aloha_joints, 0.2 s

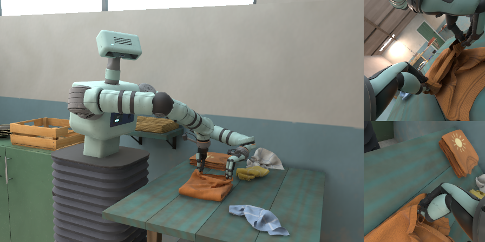R joints 103 6 -101 68 -91 67 140, 429 109 857, 7 -49 -87, -13 86 -50, 0, tips 12 31 102, 18 36 103, 4 36 105. L joints 61 30 -41 43 148 -94 -66, 569 107 857, -6 -44 -90, 12 89 -44, 0, tips 9 -37 104, 19 -43 106, 3 -42 105. Torso joints 246. Base. Camera 946 -1254 1324, -40 90 -16, 91 41 3
[1.073, 0.529, -0.722, 0.742, 2.590, -1.643, -1.147, 0.00, 0.009, -0.037, 0.104, 0.019, -0.043, 0.106, 0.003, -0.042, 0.105, 1.799, 0.113, -1.769, 1.180, -1.595, 1.176, 2.438, 0.00, 0.012, 0.031, 0.102, 0.018, 0.036, 0.103, 0.004, 0.036, 0.105, 0.246, 0.000, 0.000, 0.000]

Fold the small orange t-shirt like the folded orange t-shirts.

[1.073, 0.529, -0.721, 0.741, 2.591, -1.644, -1.148, 0.00, 0.019, -0.074, 0.080, 0.014, -0.015, 0.089, 0.004, -0.029, 0.097, 1.695, 0.126, -1.622, 1.182, -1.816, 1.313, 2.423, 0.01, 0.018, 0.061, 0.084, 0.014, 0.015, 0.088, 0.005, 0.025, 0.097, 0.246, 0.000, 0.000, 0.000]
